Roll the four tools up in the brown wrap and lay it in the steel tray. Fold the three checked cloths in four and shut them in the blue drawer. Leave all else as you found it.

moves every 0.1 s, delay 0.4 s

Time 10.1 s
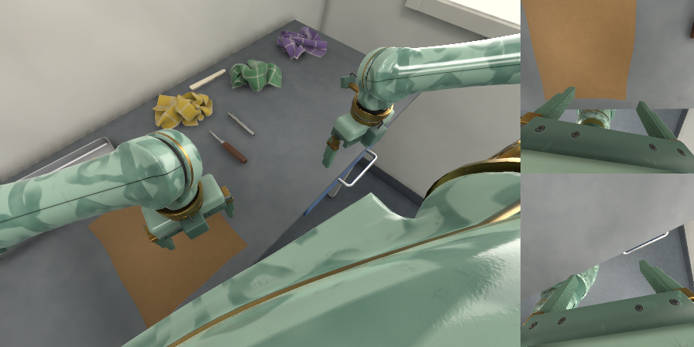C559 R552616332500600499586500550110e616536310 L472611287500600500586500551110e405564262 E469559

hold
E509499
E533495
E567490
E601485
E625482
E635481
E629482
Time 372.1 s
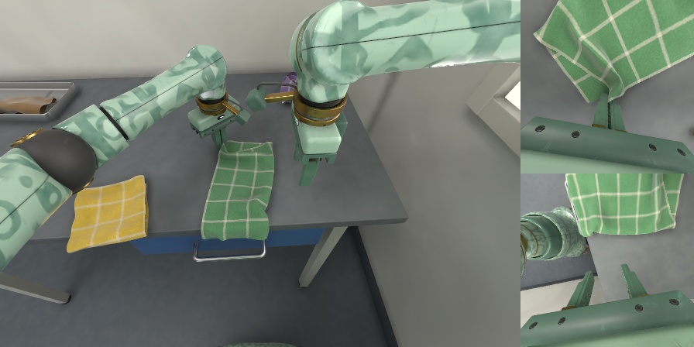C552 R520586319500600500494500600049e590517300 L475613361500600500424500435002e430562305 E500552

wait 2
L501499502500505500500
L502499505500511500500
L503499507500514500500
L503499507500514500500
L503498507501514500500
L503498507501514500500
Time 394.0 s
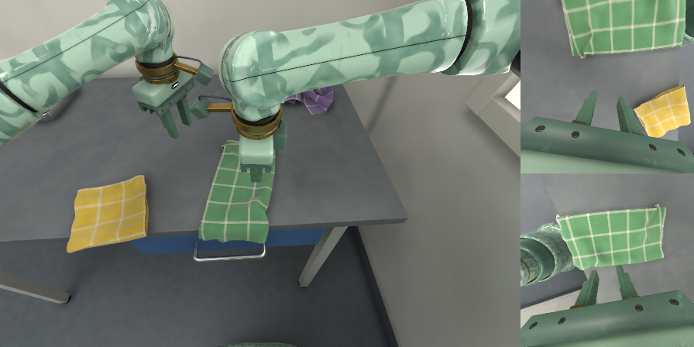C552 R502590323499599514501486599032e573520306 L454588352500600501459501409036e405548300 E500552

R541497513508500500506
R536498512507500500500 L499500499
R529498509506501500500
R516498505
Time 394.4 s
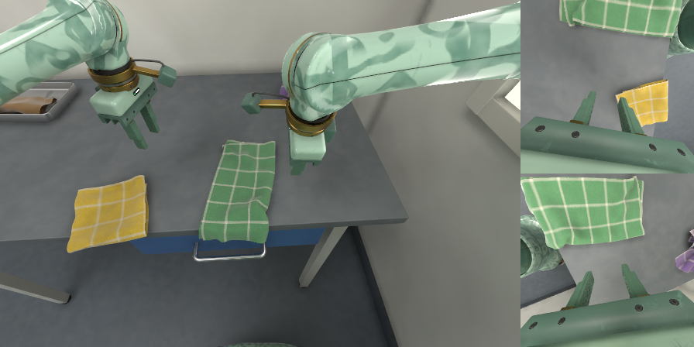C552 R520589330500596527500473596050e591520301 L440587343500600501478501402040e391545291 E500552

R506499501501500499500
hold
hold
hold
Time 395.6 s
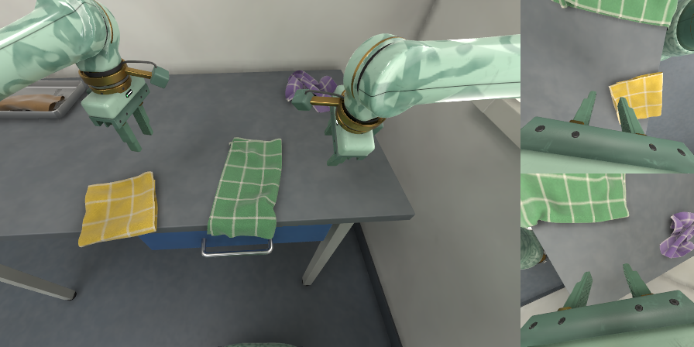C552 R537588335500593537500463593056e606523294 L438587342500600500481500402040e391545291 E500552

R499499500 B473544509
B473543509
B474541509
B477537508
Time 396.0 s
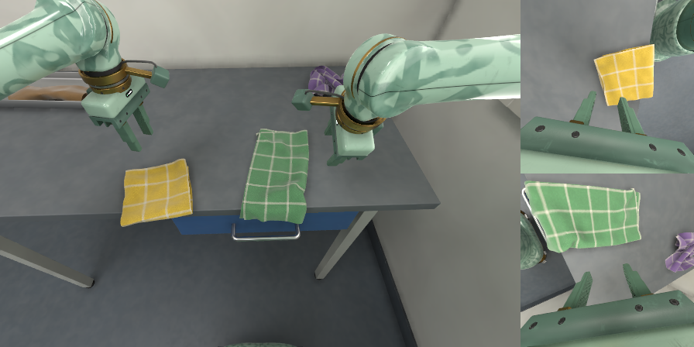C552 R537588335500593537500463593056e608523294 L438587342500600500481500402040e392545292 E500552

B480532507
B484526506
B489519504
B494511502
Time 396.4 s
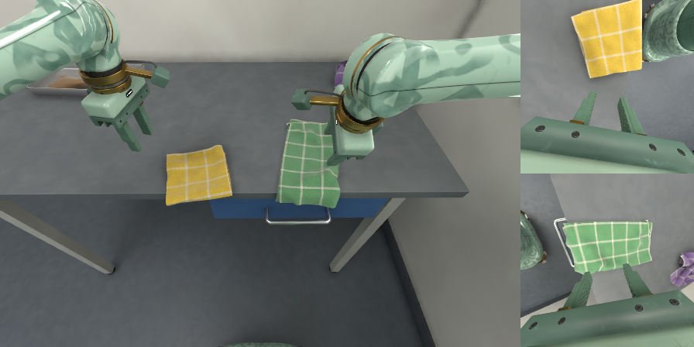C552 R537587335500593537500463593056e607523294 L438587342500600500481500402040e392545292 E500552

hold
hold
hold
hold
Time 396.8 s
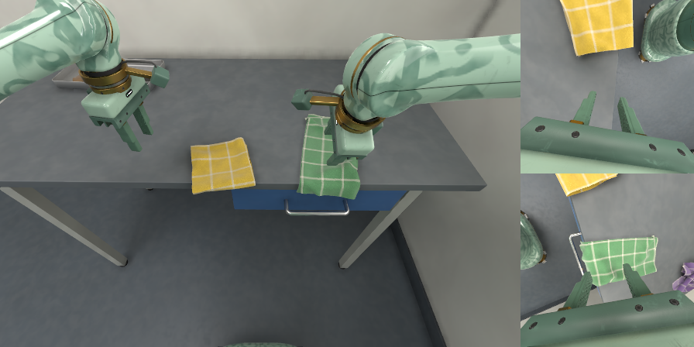C552 R537587335500593538500462593056e606523294 L439587342500600500481500402040e391545291 E500552

hold
hold
hold
R502504496507501499500
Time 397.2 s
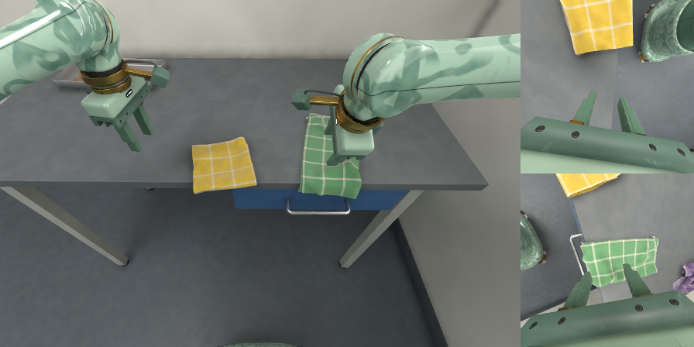C552 R537587335500593537500463593056e605523293 L438587342500600500481500402040e390545290 E500552

R504508493514501499500
R505510490517501499500
R505510490517501499500
R505511490517502499500
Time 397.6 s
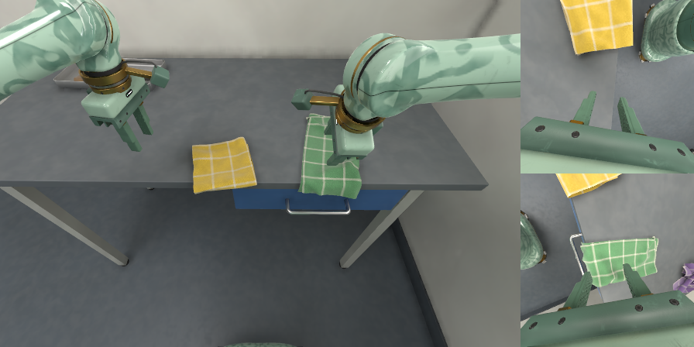C552 R537588335500592538500462592056e605523293 L438587342500600500481500402040e390545290 E500552

R505510491517502499500
R504510491517501499500
R504510491517501499503
R504511491517502499500
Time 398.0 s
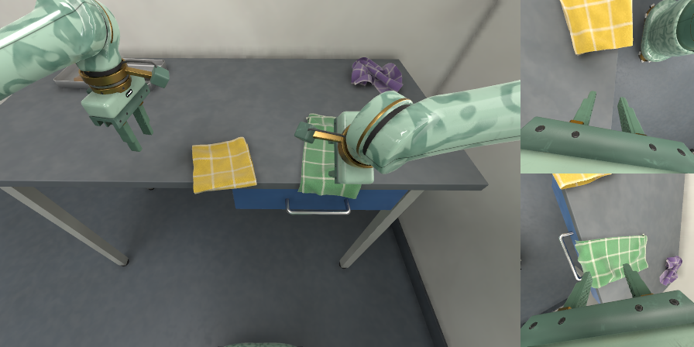C552 R539592331503581559501441581056e607526293 L438587342500600500481500402040e390545291 E500552

R504511492517502499500
R504511492517501499500
R503512493518501499500
R503512494518501499500
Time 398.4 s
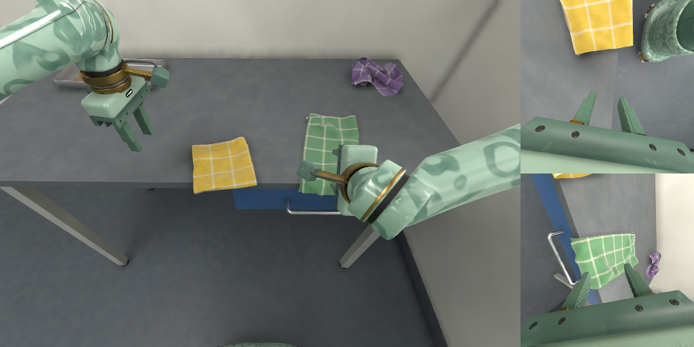C552 R541596328505564577502423564059e606534294 L438587342500600500481500402040e390545291 E500552

R503513494517502498500e497547489
R502513494517502498500e500547485
R502513494517502499500e499544482
R502513496518501499500e498538482
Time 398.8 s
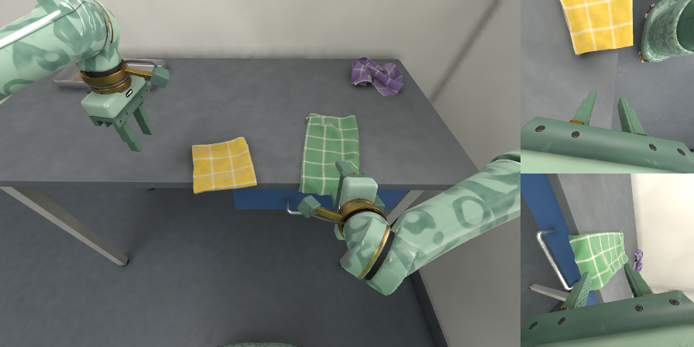C552 R542601325506543590502410543059e603548295 L438587342500600500481500402040e390545291 E500552

R502514497517501499503e497533483
R502516497514501499500e496528485
R502517499511500499500e496522487
R501518501506500499500e497516490
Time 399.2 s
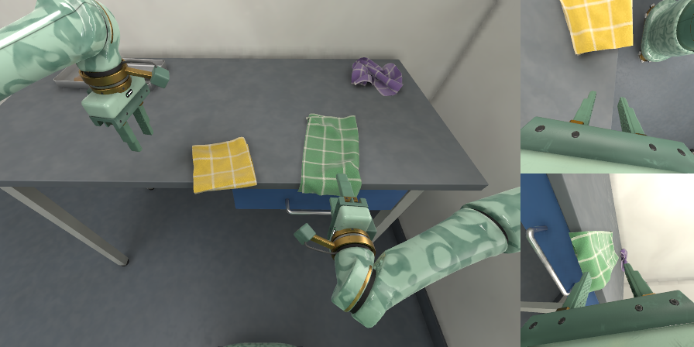C552 R542606323510520598501402520059e602567290 L438587342500600500481500402040e390545291 E500552

R501518502e497512492
R500512501
hold
hold
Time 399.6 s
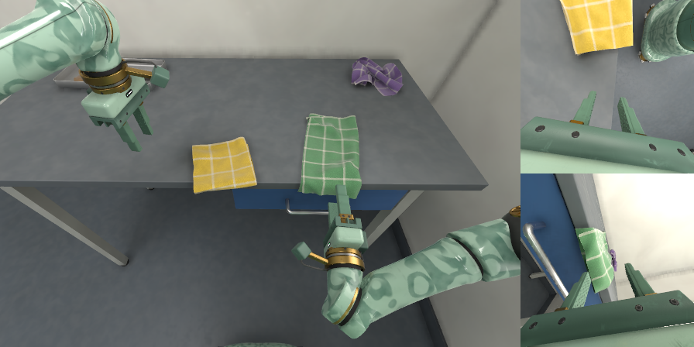C552 R543613322511500599500400500062e600579284 L438587342500600500481500402040e390545291 E500552

hold
hold
hold
R500500500
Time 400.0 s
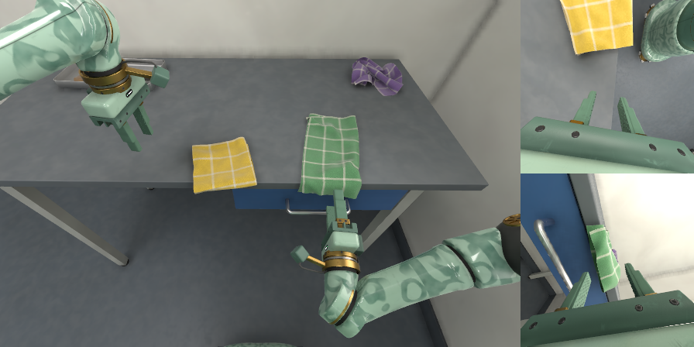C552 R543617323511500599500400500062e600582281 L438587342500600500481500402040e390545290 E500552

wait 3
R500499510
R500499519
R501499523
R502499521500500500494
R502497514
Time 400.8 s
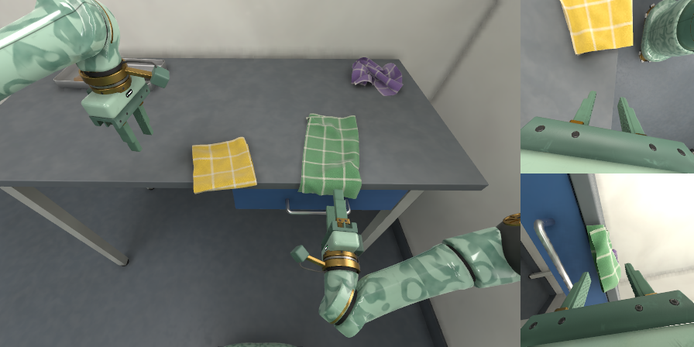C552 R543617323511500599500400500062e600582282 L438587342500600500481500402040e390545291 E500552

R501496505500500500496
R500494499
R499494498500500500494
R499493495
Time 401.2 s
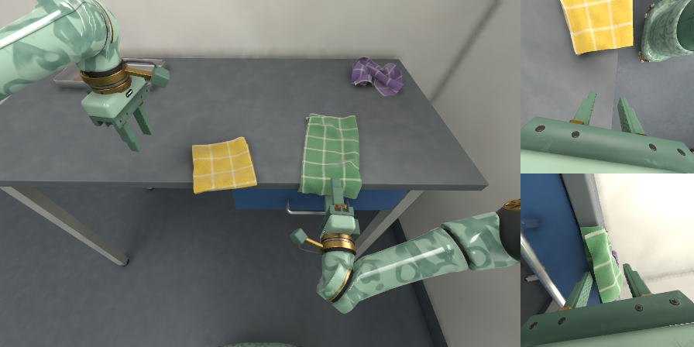C552 R544617332511500599500400500056e599578285 L438587342500600500481500402040e390545290 E500552

R499489492502500500491
R498487489e502499499
R500494491500500500495
R499496495
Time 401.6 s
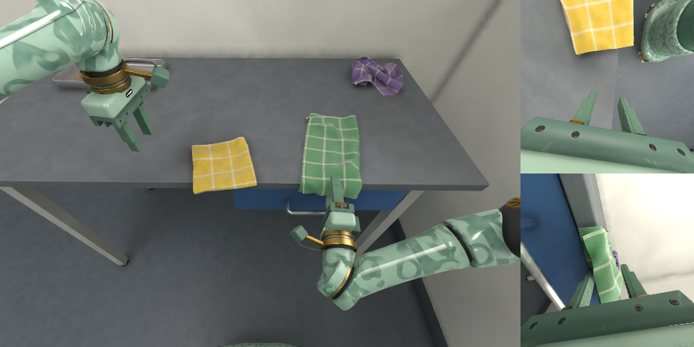C552 R544616332511502599500400502049e599577285 L438587342500600500481500402040e389545290 E500552

R500497497
R500498500
R501500506501500500496
R501501509
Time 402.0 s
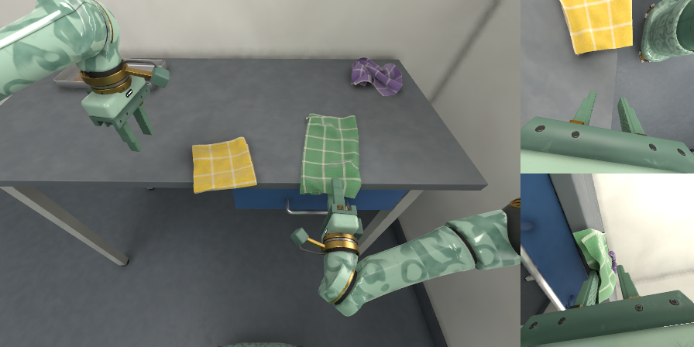C552 R543613330511500599500400501034e600577286 L438587342500600500481500402040e390545291 E500552

R501501508
R500500504
hold
hold
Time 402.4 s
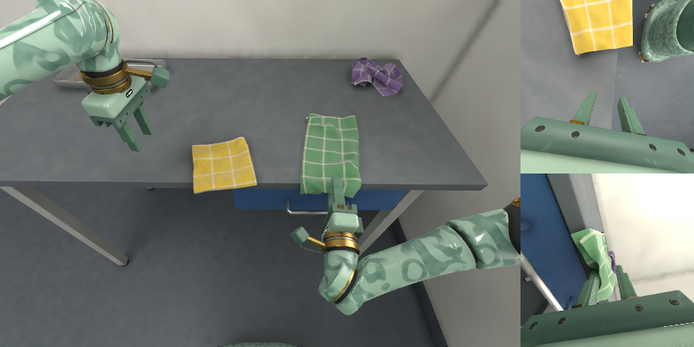C552 R543613331511500599500400500030e600576286 L438587342500600500481500402040e390545291 E500552

hold
R500502499500500500488
R500505499500500500478
R500507498
R500507498500500500495
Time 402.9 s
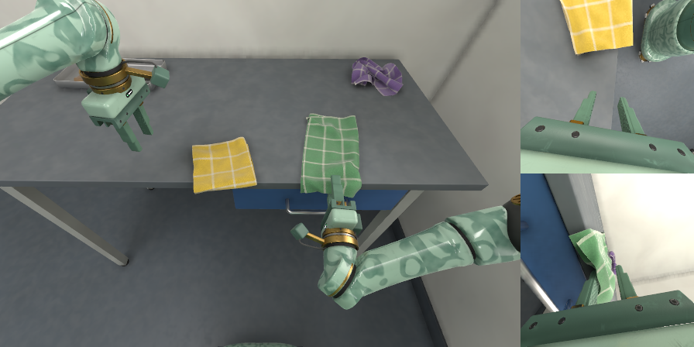C552 R543613333511500599500400500030e600576286 L438587342500600500481500402040e390545290 E500552

R500505499
hold
hold
hold
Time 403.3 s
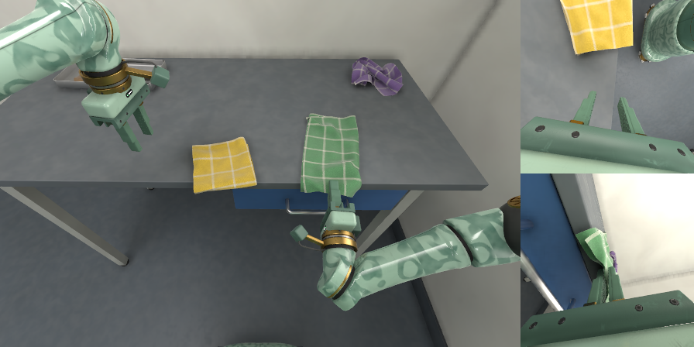C552 R543615332511500599500400500003e599577286 L438587342500600500481500402040e390545290 E500552

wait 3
R500497499495501501500
R500492498490502502500
R500486497486502502500e510483505
R499482496484501502500e511478506
R499479495483500502500e512477505
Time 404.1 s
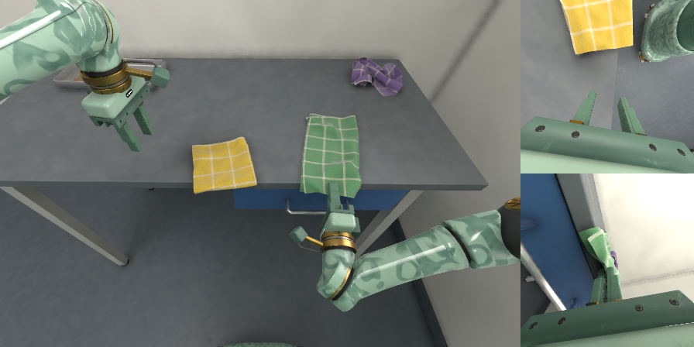C552 R543616332511500599500400500003e599577286 L438587342500600500481500402040e390545291 E500552

R499478494483500502500
R499478494484500502500
R499478494484500502500
R499477494483500503500e508478503
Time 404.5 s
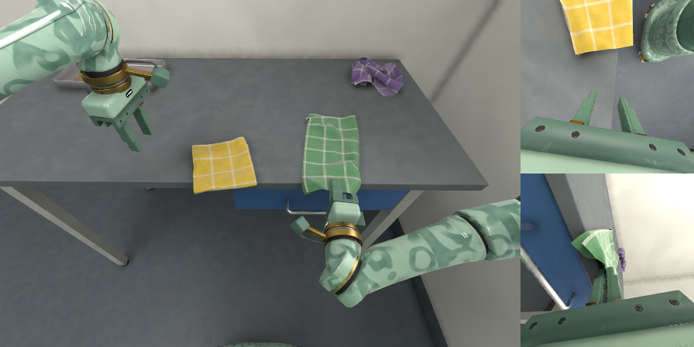C552 R543611331513518598502402518003e602571287 L438587342500600500481500402040e390545290 E500552

R499477493481500503500e507475504
R498478493480500503500e505474504
R499479492481500502500e504473504
R499481492481500502500
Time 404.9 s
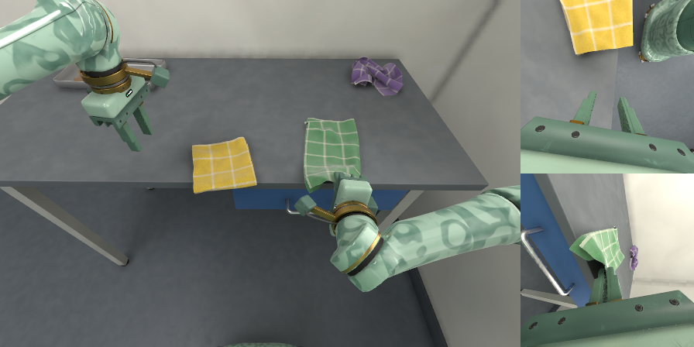C552 R543602329511541590505409541003e607563288 L438587342500600500481500402040e390545290 E500552

R499482492480500502500
R499483493480501503500
R499484494481501503500
R499485495482500502500
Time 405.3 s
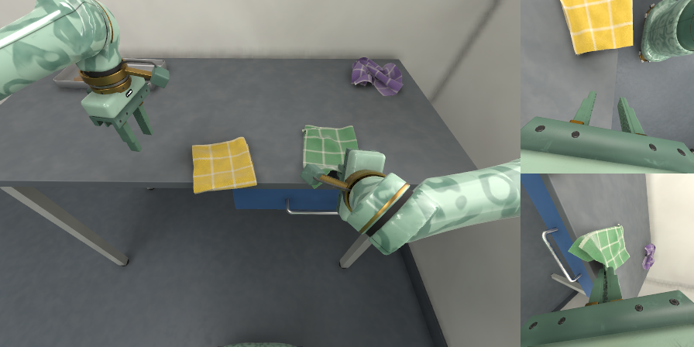C552 R543593326509564576508423564003e610553289 L438587342500600500481500402040e390545290 E500552

R499486496482500502500
R500488497483500502500
R500491497486500502500
R500494498492500502500
